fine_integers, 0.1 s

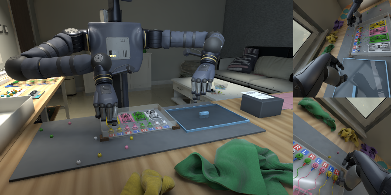R 547 -98 55, 0 0 -100, 100 -1 0, 11, tips 17 29 106, 17 66 108, 6 43 74, -10 40 66, -21 39 60. L 528 237 104, 0 0 -100, -64 77 0, 7, tips 15 -31 125, 16 -63 126, 6 -43 74, -10 -40 66, -21 -39 59. Base. Camera 1110 -147 324, -91 28 -30, 29 96 -2
54699,-9783,5493,-22301,-22126,10,1084,1737,2858,10613,1730,6568,10828,648,4317,7438,-962,4028,6640,-2115,3903,5977,52805,23730,10374,10704,-29494,40,704,1505,-3115,12457,1567,-6312,12558,618,-4326,7403,-980,-4042,6599,-2140,-3896,5929,0,0,0

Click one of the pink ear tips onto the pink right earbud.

60729,-8263,5576,-22231,-22226,-16,1101,1718,2904,10580,1714,6524,10791,638,4332,7478,-964,4032,6646,-2091,3898,6024,52856,23756,10318,10702,-29483,45,703,1442,-3064,12460,1561,-6233,12557,660,-4276,7333,-982,-4046,6616,-2082,-3897,5859,17,-1,4
